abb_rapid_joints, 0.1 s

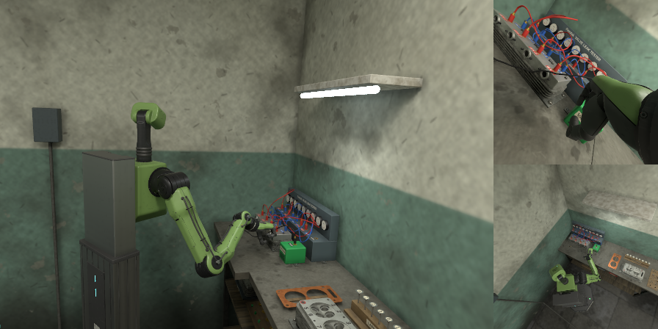R joints 3 30 119 -67 28, 536 -336 884, 33 -21 -92, 89 -24 38, 14, tips 17 26 107, 17 68 108, 6 43 74, -10 40 66. Torso joints 666. Base. Camera -730 -1160 1513, 78 61 -16, 62 -78 5
MoveAbsJ [3.0,29.8,118.5,-67.5,27.7], vmax, fine, tool0;
g_MoveTo 14.1;
Set_thumb [17.4,26.4,106.8];
Set_index [17.1,67.7,107.7];
Set_middle [6.0,43.4,74.3];
Set_ring [-10.1,40.0,66.0];
Set_torso [666.4];
Set_base [0.0,0.0,0.0];

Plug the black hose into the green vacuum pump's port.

MoveAbsJ [6.2,29.9,114.8,-64.0,10.0], vmax, fine, tool0;
g_MoveTo 14.0;
Set_thumb [17.5,26.0,106.6];
Set_index [17.0,67.8,107.6];
Set_middle [6.0,43.9,73.7];
Set_ring [-10.1,40.0,66.1];
